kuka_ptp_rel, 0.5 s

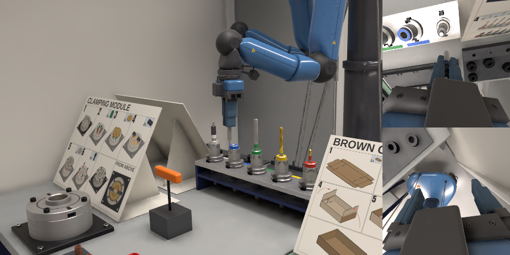R joints -8 -16 136 0 -109 -3, 347 -175 234, 18 3 -98, 20 -98 1, 94. L joints 19 1 112 0 -111 -2, 419 331 191, 3 1 -100, 28 -96 0, 11. Torso joints 784. Base. Camera 556 1497 427, -2 -98 -21, -100 3 -5

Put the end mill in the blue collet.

R: PTP_REL {A1 0.09, A2 0.01, A3 -0.03, A4 0.04, A5 0.01, A6 -0.07}
L: PTP_REL {A1 12.23, A2 6.48, A3 -3.91, A4 0.75, A5 -2.61, A6 1.34}
L: GRIP(0.3)
